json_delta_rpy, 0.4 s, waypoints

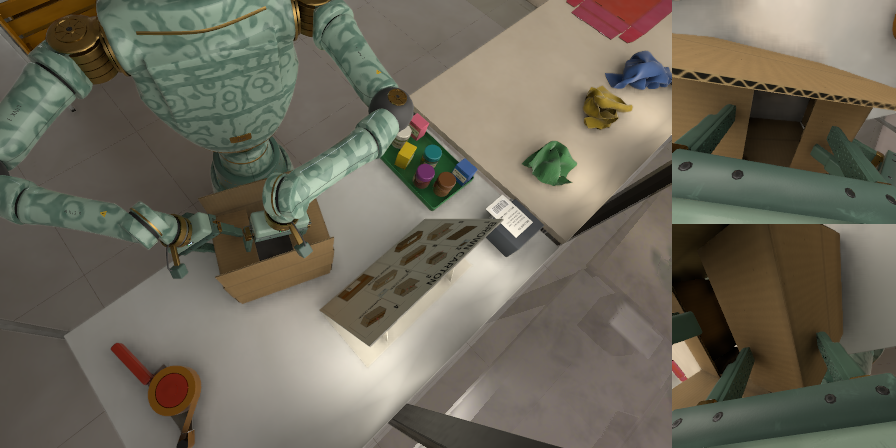R 440 -107 936, 0 54 -84, 0 -84 -54, 76. L 494 5 979, -3 -22 -98, 2 -98 22, 110. Base. Camera 804 7 1765, -35 17 -92, 33 94 5

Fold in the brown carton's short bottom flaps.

{"right": {"position": {"x": 0.1, "y": 0.4, "z": -0.9}, "rotation": {"roll": 0.1, "pitch": 0.0, "yaw": 0.0}, "grip": 0.68}, "left": {"position": {"x": -0.3, "y": -4.6, "z": -17.3}, "rotation": {"roll": 11.8, "pitch": 2.5, "yaw": -0.2}}}
